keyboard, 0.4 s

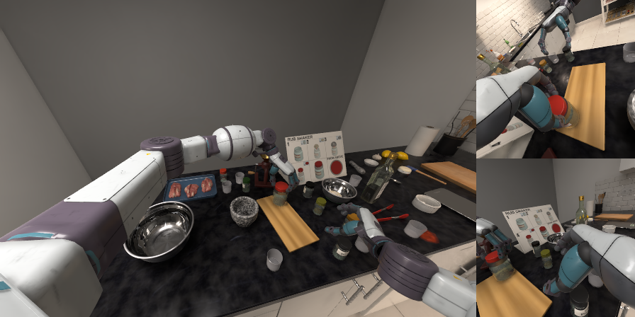R 379 511 403, -31 71 63, 72 -26 64, 88, tips 21 4 153, 30 112 155, 5 112 154. L 214 519 610, 1 100 -1, -85 1 53, 54, tips 22 -22 153, 29 -96 155, 5 -98 154. Base. Camera 1555, 0 51 86, 100 0 0

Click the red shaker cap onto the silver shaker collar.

L> r12 x15 thumb 1 0 0
